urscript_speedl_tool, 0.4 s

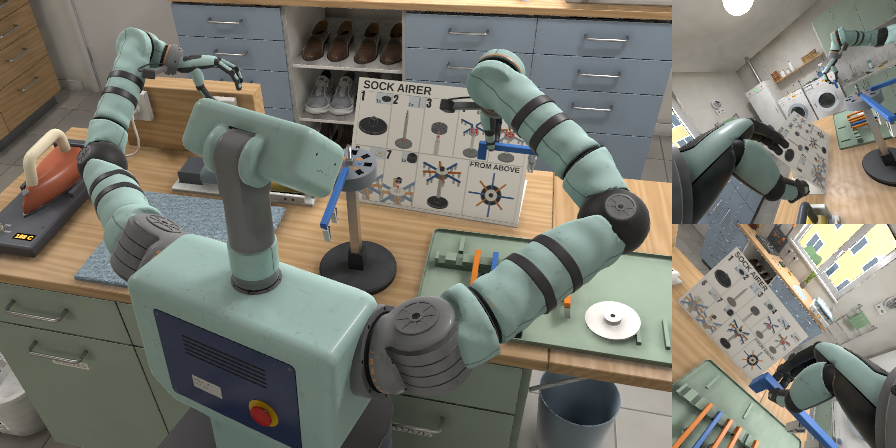R 241 665 1017, 4 100 -1, 32 0 95, 7, tips 13 30 104, 20 49 105, 6 49 105. L -283 664 1266, 49 84 -23, -87 43 -25, 48, tips 13 -9 104, 18 -70 105, 3 -70 105. Base. Camera 1879, -4 64 77, 100 7 0

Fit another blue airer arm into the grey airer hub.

speedl(in_tool([0.163, 0.001, -0.050, -0.06, -0.03, -1.11]), a=5) # right
rq_move(255) # right
set_thumb([0.001, 0.011, -0.006]) # right
set_index([-0.002, -0.005, -0.001]) # right
set_middle([-0.001, -0.005, -0.001]) # right
speedl(in_tool([0.000, 0.000, 0.000, 0.00, 0.00, 0.00]), a=5) # left
rq_move(104) # left
set_thumb([0.000, 0.000, 0.000]) # left
set_index([0.000, 0.000, 0.000]) # left
set_middle([0.000, 0.000, 0.000]) # left
set_base([0.000, 0.000, 0.000])
